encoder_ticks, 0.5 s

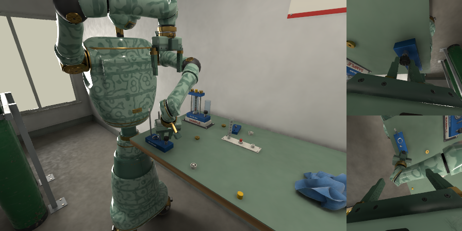R joints 127 8 -100 86 -91 107 -139, 411 15 384, 0 0 -100, 0 100 0, 110. L joints 88 -1 -115 69 -99 103 7, 382 17 69, -42 21 -88, -44 -90 0, 26. Torso joints 401. Base. Camera 925 -401 467, -70 60 -39, 65 76 -1
3492,2141,916,3032,1007,3266,466,110,3054,2036,734,2834,919,3221,2127,26,401,0,0,2048

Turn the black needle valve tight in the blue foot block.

3492,2141,916,3032,1007,3266,466,110,2950,2283,912,3045,918,2982,2886,41,401,0,0,2048
